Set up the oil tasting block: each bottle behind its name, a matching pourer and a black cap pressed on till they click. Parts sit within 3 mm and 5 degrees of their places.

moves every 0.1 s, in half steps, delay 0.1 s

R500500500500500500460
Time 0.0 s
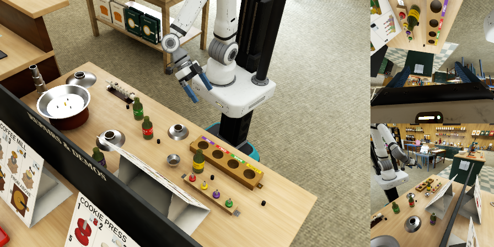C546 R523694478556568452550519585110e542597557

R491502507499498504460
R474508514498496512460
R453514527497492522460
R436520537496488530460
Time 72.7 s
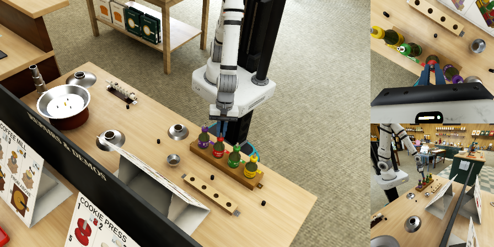C546 R543732459498596473400500506011e547602531

R500524500
R500528500
R500500498500500500500
R500498500502500500500
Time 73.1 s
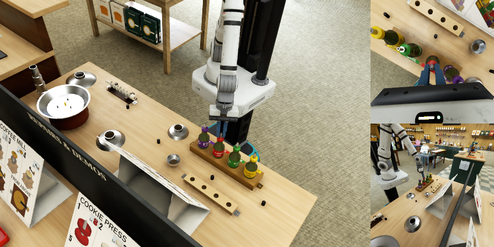C546 R543732458498596471400500506012e547602530

hold
hold
hold
hold
R500498500500500500510
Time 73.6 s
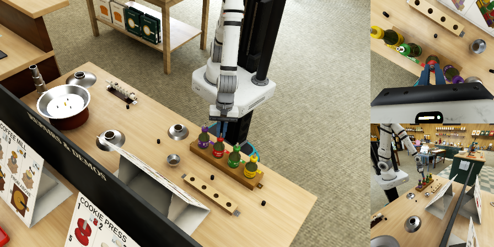C546 R543732458498596472400500506011e547602531

R500498502502500500509
hold
hold
R500496500500500500510
R500480500
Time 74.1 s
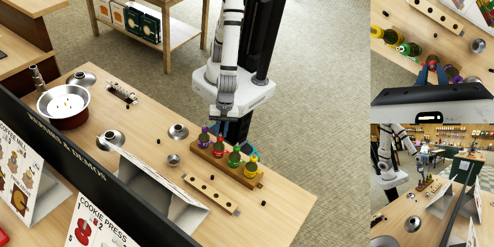C546 R543732459498596473400499506020e547602531

R500456500
R492438503498502500500
R481430505500504500500
R458446514500512500500
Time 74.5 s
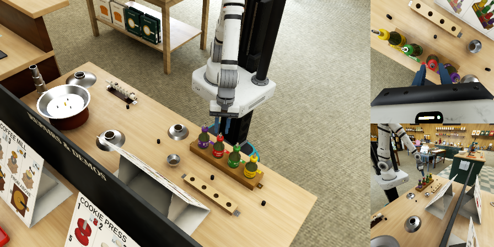C546 R542725459498596473400499507030e547600537

R434468523500520500500
R413500530500526500500
R400520534500528500500
R398538535500530500500
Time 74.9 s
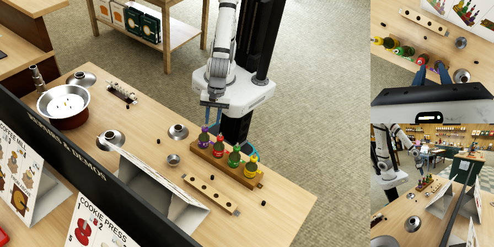C546 R530717463495596473402500518030e545598546

R398546535500530500500
R402554534500530502500
R404558534502528502500
R406562535502528502500
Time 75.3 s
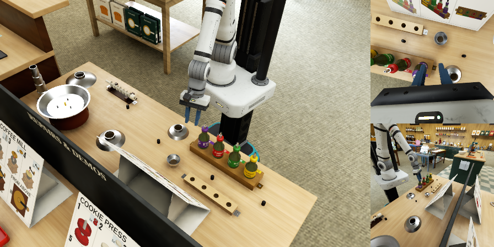C546 R510726469490596474407501538030e539600541

R406564533500526502500
R410568531500526502500
R415572530500524502500
R421576527500522500500
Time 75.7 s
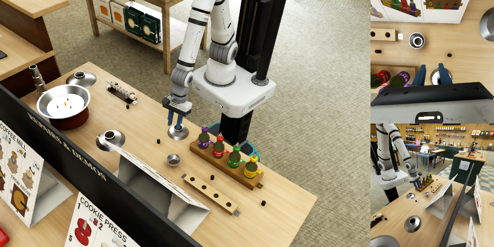C546 R491738476485596477416500554030e527604532

R432578524500518500500
R451568519500514502500
R472554512500508502500
R489530506
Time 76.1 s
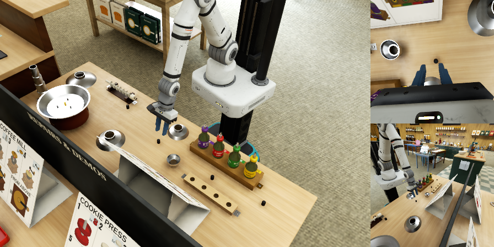C546 R478753480482596479424500565030e513613523

hold
R498500502
hold
hold
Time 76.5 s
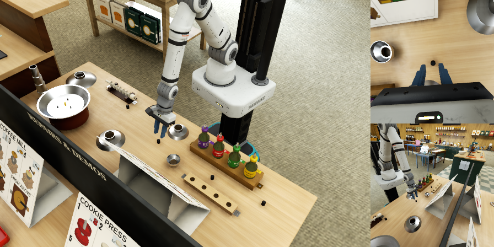C546 R476757481482596479424500566030e510615520

R498516498
R498530498498502500500
R496540499
R498536502
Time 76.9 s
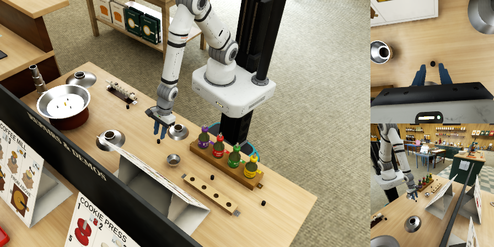C546 R476760481482596479425500566030e508617519

R500532500500500502500
R500528500
R500518500
hold
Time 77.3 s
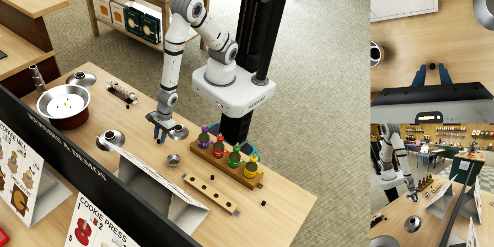C546 R475767481481596479425500566030e504622514

hold
hold
R500500500500500500469
hold
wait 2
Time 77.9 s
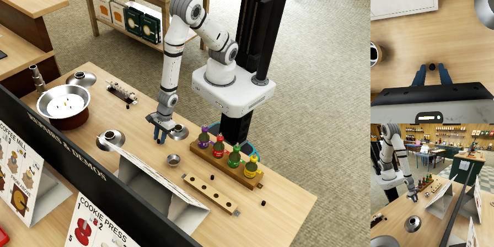C546 R475768481481596479425500566029e504623514

hold
hold
hold
hold
R502488500
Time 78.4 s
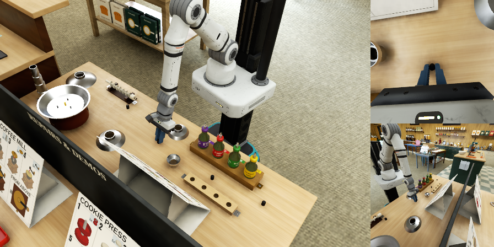C546 R475768481481596479425500566014e504623514

R500466500
R508438499500498500500
R521416495500494500500
R542408492500490500500
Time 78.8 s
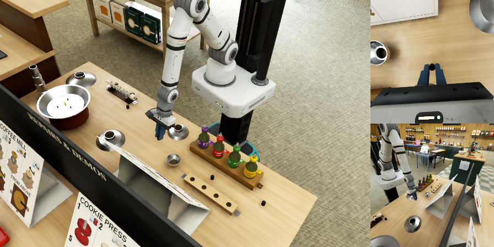C546 R476759480481596478424500566014e507618518

R560410489500486500500
R573416485500482500500
R582422482502480498500
R588428481500478498500
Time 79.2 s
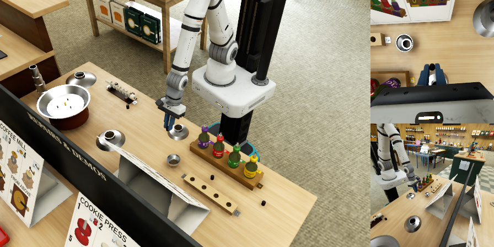C546 R489742478483596476418500557014e523606529

R592432479500476498500
R594436480500474498500
R596438478500472498500
R596446478500470498500
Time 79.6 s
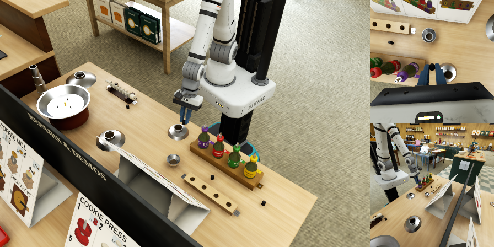C546 R507728475487596474410500543014e537600541

R596454480500470498500
R581472484500474498500
R558494488500482498500
R533506493500490498500
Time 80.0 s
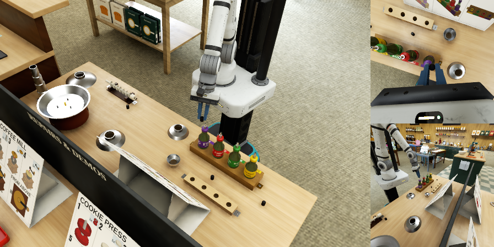C546 R525720471493596473403500525014e545597550

hold
R502502498
hold
hold
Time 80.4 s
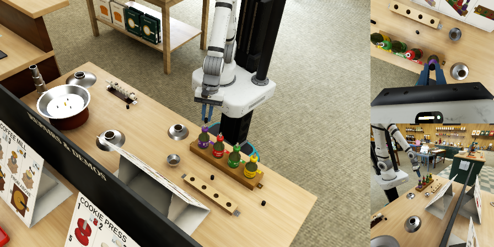C546 R527721471494596473403501523014e545598549

hold
R500504500
R498508500
R498512500
R500512502
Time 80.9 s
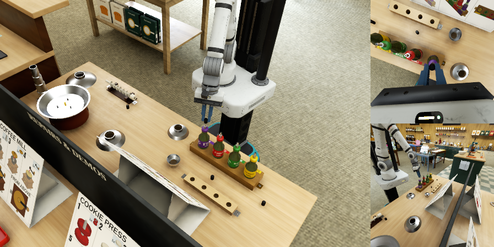C546 R527722470494596473403501523014e545598548

R500512502
R500512500
R500512500
R500512500
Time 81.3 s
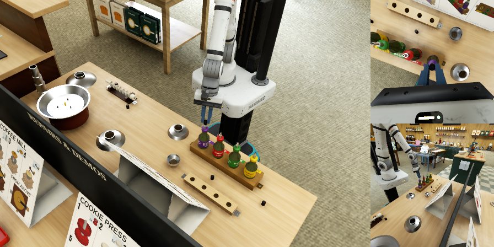C546 R527724471494596473403500523014e544598546

R500510500
R500512500
R500512500
R500512500
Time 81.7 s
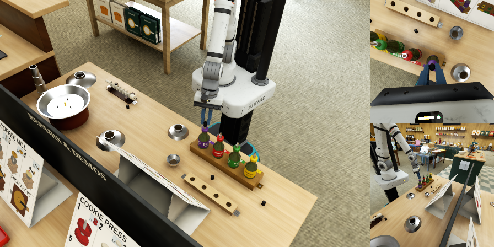C546 R527727471494596473403500523014e544599543

R500514500
R500500500
R500500498500500500500
hold
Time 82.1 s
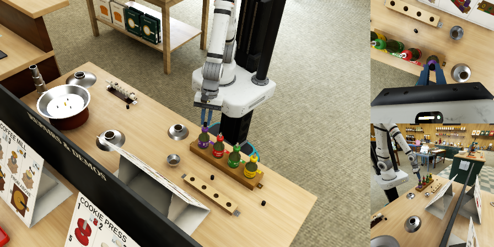C546 R527727471494596472403500523014e544599543

hold
R500500500
hold
R500500500500500500510
R500500500500500500509
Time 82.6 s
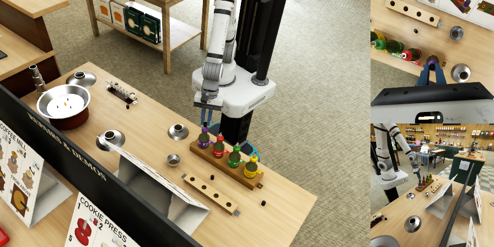C546 R527727471494596472403500523014e544599543

hold
hold
R500498500500500500507
R500484502500496500500
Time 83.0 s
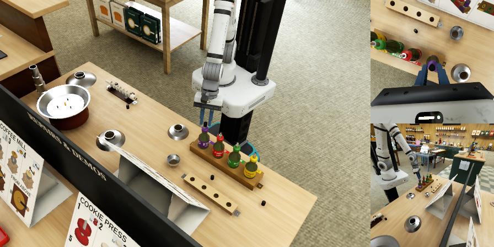C546 R527727471494596472403500523023e544599543

R495464503500492500500
R477456517498486500500
R454462536498478498500
R429480554498472498500
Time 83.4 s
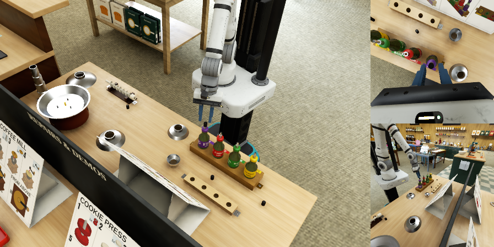C546 R525722472495596472402500518030e545598549

R414498564498468500500
R407512569498470500500
R407520571500474500500
R407526571500480500500
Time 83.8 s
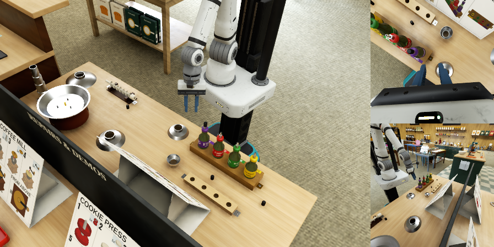C546 R509720484502595470400501498030e543597555

R405530571500486502500
R405532571500494502500
R405534571500502502500
R405536571500508502500
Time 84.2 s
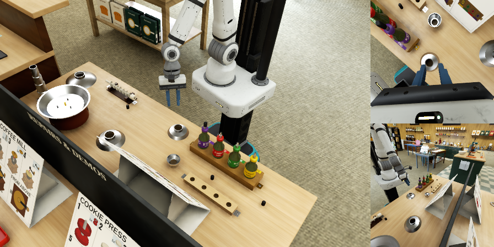C546 R490725498505595469401501487030e534598552

R403538570502514502500
R403540569502522500500
R405542569502526500500
R405544569502528500500
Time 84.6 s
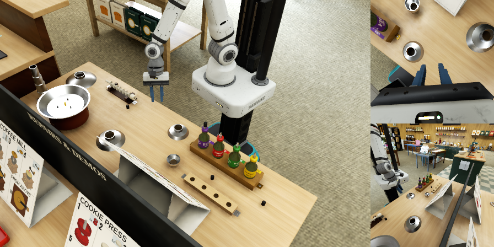C546 R471732512502595469400501496030e519602552

R405546569502528502500
R407548567502526502500
R407552567502526500500
R412558564502522500500
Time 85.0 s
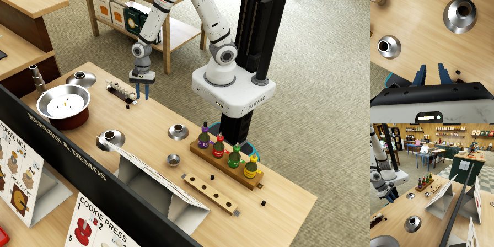C546 R452741525496595469401500515030e503608555

R416564560502520500500
R437560545502514502500
R459554530500510502500
R482536513
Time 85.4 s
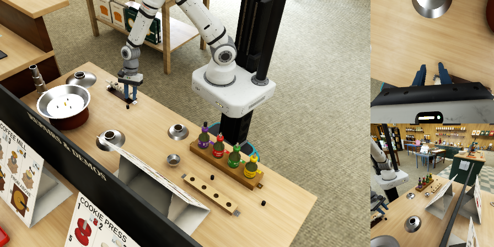C546 R435753537492595470404501528030e487618559

hold
R498502500502500500500
hold
R500500500
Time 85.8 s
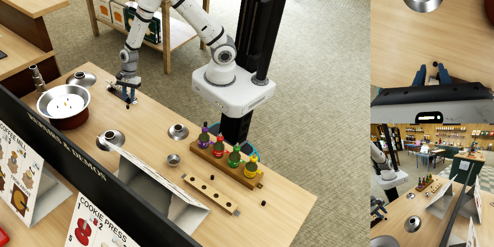C546 R433757539491595470405500530030e483621560

R500504502
R493516503
R489528504500502500500
R492536503
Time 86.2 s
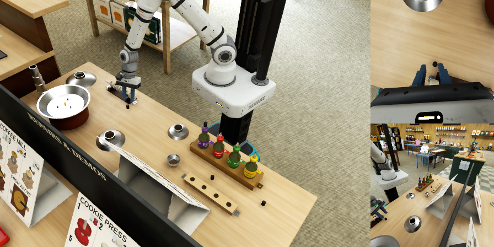C546 R432759539491595471405500530030e482622560

R496534501
R498532500
R500526502
R502516500
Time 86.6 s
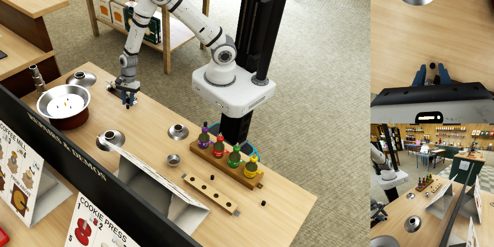C546 R431766539491595471405500531030e477627560

hold
hold
hold
R500498500500500500470
hold
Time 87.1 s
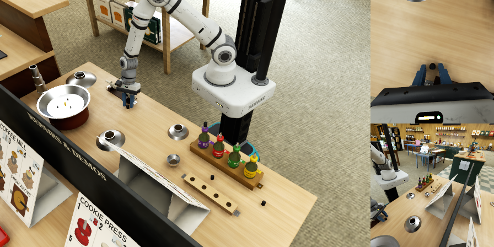C546 R431768539491595471405500531030e476628560

hold
hold
hold
hold
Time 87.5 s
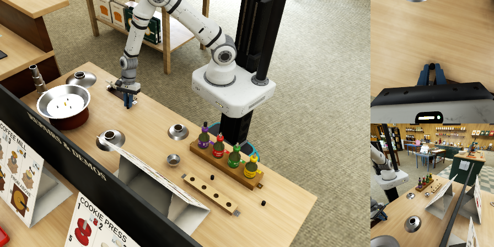C546 R431767539491595471405500531014e476628560

hold
R500484500
R500462500
R509438495
R520426487500496500500
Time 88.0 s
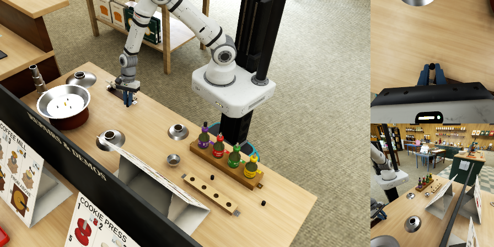C546 R431763539491595471405500531014e478626560

R539422471500492500500
R557426458500486500500
R573434446500482500500
R581440441500480498500
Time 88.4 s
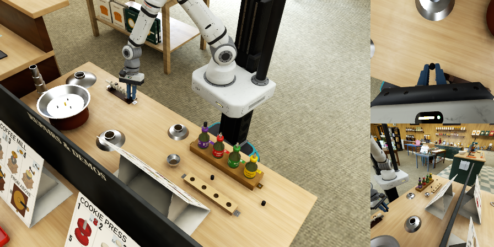C546 R440748533492595470403499524014e491615558

R586446440500478498500
R586452438500476498500
R588456436498474500500
R588458436498474500500
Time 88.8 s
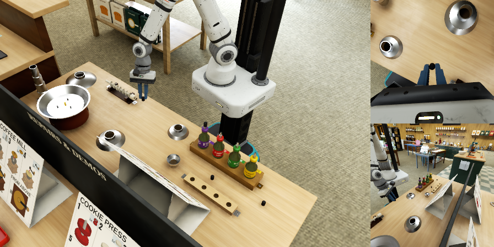C546 R457737521497595470400500509014e508606554

R590460437498476500500
R591464435500476498500
R591466435500478498500
R591468435500482498500
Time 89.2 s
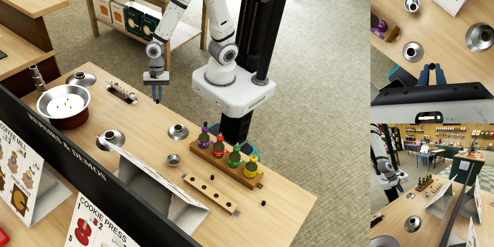C546 R476730508502595470400500492014e523601552

R591468435498486500500
R591470433498488500500
R589472432498492500500
R589474432500494498500
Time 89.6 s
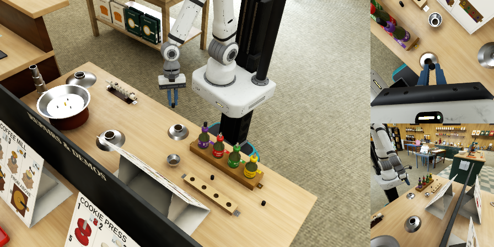C546 R494723494505595470401499483014e535598553

R591476433500498498500
R591476431498502500500
R591480431498508500500
R589482428498510500500
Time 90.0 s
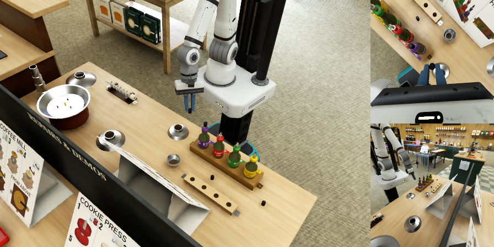C546 R513719481505595470402499482014e543597555

R589486428500514500500
R589490428500518500500
R589498430498520498500
R585508434498520498500
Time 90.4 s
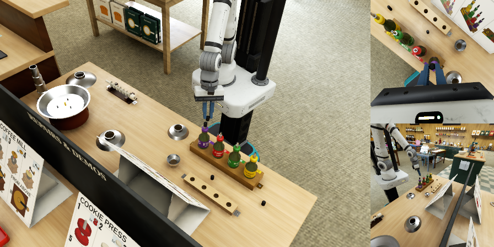C546 R531716468501595470400499493014e546597552

R564522449498518500500
R541530466498516500500
R519524483498512498500
hold
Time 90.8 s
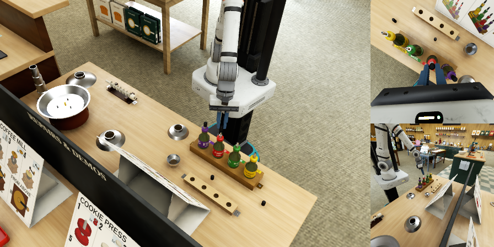C546 R543721459498595469400500505014e547599543

R500502498
R500500500
hold
R500502500
R498504500
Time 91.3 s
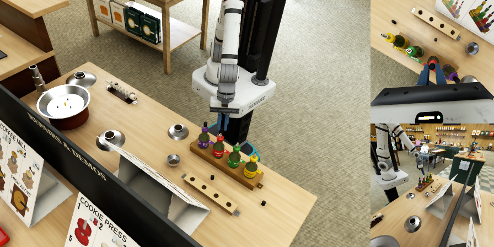C546 R543721458498595469400500506014e547599541

R498508500
R498510500
R500512502
R500512502
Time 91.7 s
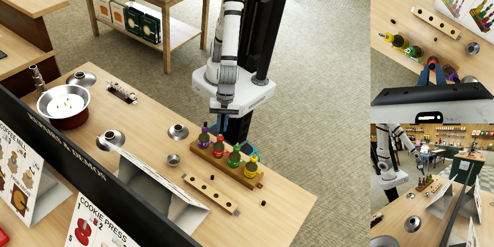C546 R543723458498595469400500506014e547599540

R500512500
R500518500
R500500500
hold
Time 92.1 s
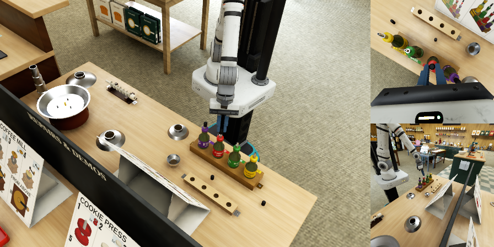C546 R543725459498595469400500506014e547600539

hold
hold
hold
hold
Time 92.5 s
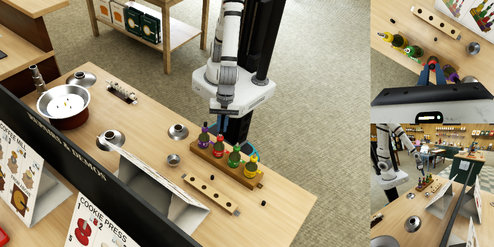C546 R543724458498595469400500506014e547600539

R500490500
R500482500
R500484500
hold
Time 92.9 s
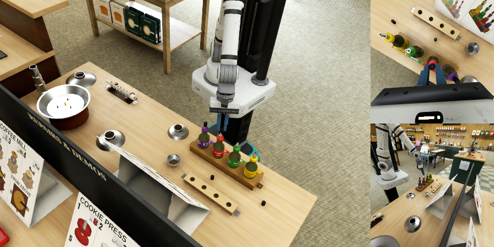C546 R543721458498595469400500506014e547599541

R500500500
hold
hold
R500500502494500501500
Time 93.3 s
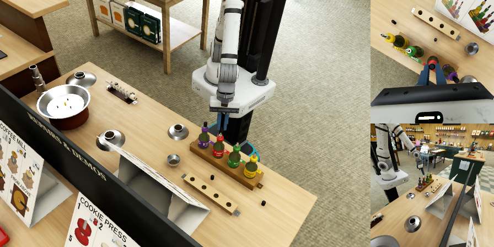C546 R543721458498595469400500506014e547599541

R500498502488500500500
R500496502484500500500
R500496500484500500500
hold
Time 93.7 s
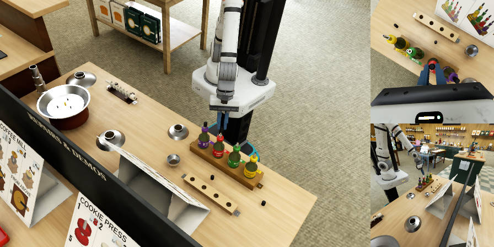C546 R542720459498592461400501506014e547598544

hold
hold
R500502498
R500506498
R500510498
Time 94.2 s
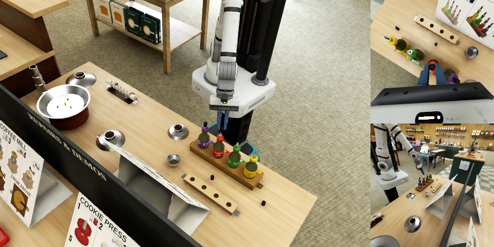C546 R543721458498591459400501506014e548598545

R500512498
R500512500
R500512500
R500512502
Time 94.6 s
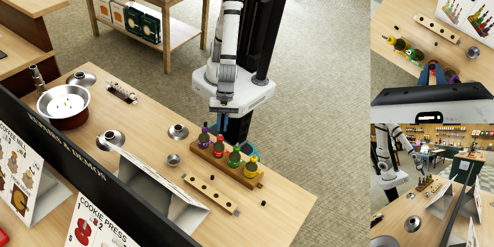C546 R543723458498591459400501506014e547599542

R500512500
R500518500
R500500500
R500498502502500500500
